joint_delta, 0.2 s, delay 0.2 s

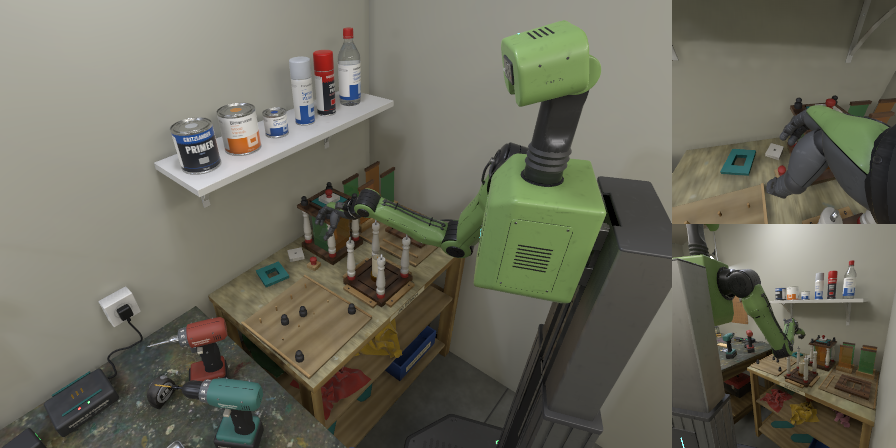R joints 14 20 99 -65 67, 610 -311 247, 47 24 -85, 59 -80 9, 64, tips 15 8 124, 24 86 125, 6 86 125, -10 40 66. Torso joints 833. Base. Camera 163 712 1067, 30 -76 -58, -94 -33 -5

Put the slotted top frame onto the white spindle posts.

R504501506491499501t500500500i500500500m500500500r500500500 T454 B500500500
